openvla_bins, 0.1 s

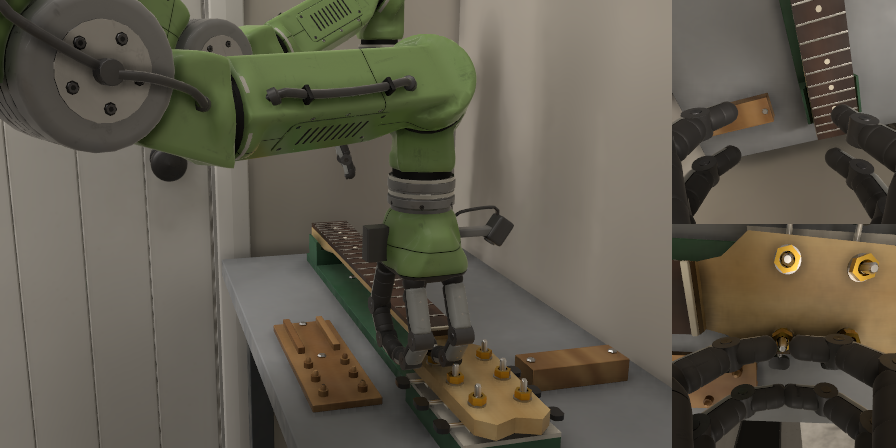R 75 129 749, 0 97 24, 32 23 -92, 7, tips 19 -12 131, 18 11 131, -18 6 129, -18 -6 129. L 62 -82 1178, 0 97 24, -100 -1 3, 66, tips 19 41 146, 18 -41 146, -18 -41 146, -18 41 146. Base. Camera 1222, 0 -97 -24

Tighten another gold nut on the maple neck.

128 128 128 127 132 129 0 128 128 128 128 128 128 128 128 128 128 128 128 128 128 128 128 128 128 134 128 128 128 128 128 128 128 128 128 128 128 128 128 128 128
